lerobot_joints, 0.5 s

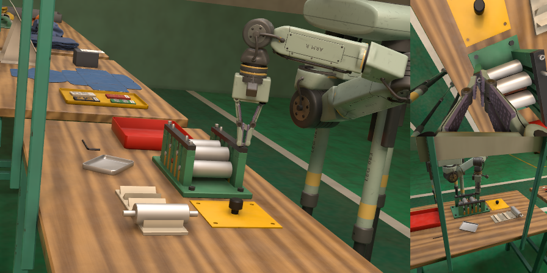R joints -100 111 65 128 58 96 -99, 509 157 134, 0 0 -100, 90 -43 0, 5. Torso joints 618. Base. Camera 1220 1562 474, -39 -90 -22, -92 37 13
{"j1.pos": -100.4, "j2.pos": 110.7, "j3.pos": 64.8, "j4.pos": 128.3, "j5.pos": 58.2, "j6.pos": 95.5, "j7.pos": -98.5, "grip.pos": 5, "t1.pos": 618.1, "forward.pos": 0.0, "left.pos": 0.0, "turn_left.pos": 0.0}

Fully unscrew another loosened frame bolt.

{"j1.pos": -100.4, "j2.pos": 110.8, "j3.pos": 64.7, "j4.pos": 128.5, "j5.pos": 58.3, "j6.pos": 95.2, "j7.pos": -157.0, "grip.pos": 5, "t1.pos": 617.7, "forward.pos": 0.0, "left.pos": -0.1, "turn_left.pos": 0.0}
